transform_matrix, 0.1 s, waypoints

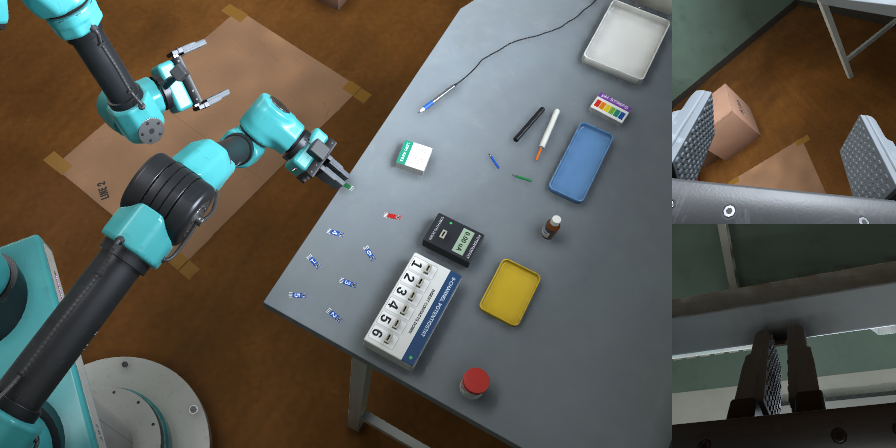R 736 132 12, 51 -70 -50, 81 59 -1, 9. L 569 390 150, 95 26 -15, 10 -76 -64, 94. Camera 434 -547 1244, 18 42 -89, 92 -40 0
right matrix: -0.296 0.808 0.508 0.736 0.397 0.588 -0.704 0.132 -0.869 -0.007 -0.496 0.012; gripper: 0.009
left matrix: 0.283 0.101 0.954 0.569 -0.598 -0.759 0.257 0.390 0.750 -0.643 -0.155 0.150; gripper: 0.094

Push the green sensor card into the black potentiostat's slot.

right matrix: -0.252 0.826 0.504 0.738 0.436 0.562 -0.703 0.130 -0.864 0.043 -0.502 0.024; gripper: 0.007
left matrix: 0.283 0.101 0.954 0.570 -0.598 -0.759 0.257 0.390 0.750 -0.643 -0.155 0.150
